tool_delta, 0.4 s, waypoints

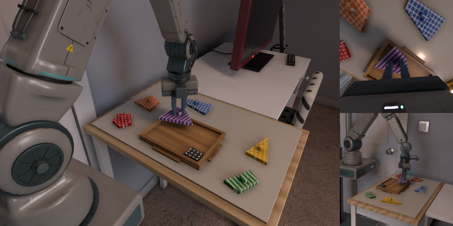R 29 431 621, 0 100 1, 100 0 9, 18. Camera 501, 0 58 82, 100 0 0

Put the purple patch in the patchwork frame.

R500487503500500482495
